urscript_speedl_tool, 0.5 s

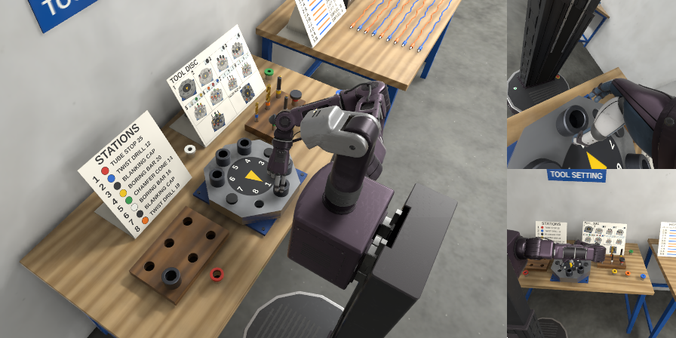R 99 1086 797, 0 100 0, -20 0 -98, 70, tips 12 -2 104, 20 80 105, 5 80 105, -8 35 48, -19 34 45. Base. Camera 1997, 1 79 61, 100 -1 0

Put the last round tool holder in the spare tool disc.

speedl(in_tool([-0.115, 0.160, -0.025, 0.01, 0.00, 0.14]), a=5)
rq_move(25)
set_thumb([0.000, 0.005, 0.001])
set_index([0.000, -0.003, 0.000])
set_middle([0.000, -0.002, 0.000])
set_ring([0.000, -0.001, 0.008])
set_little([0.001, -0.002, 0.005])
set_base([0.000, 0.000, 0.000])
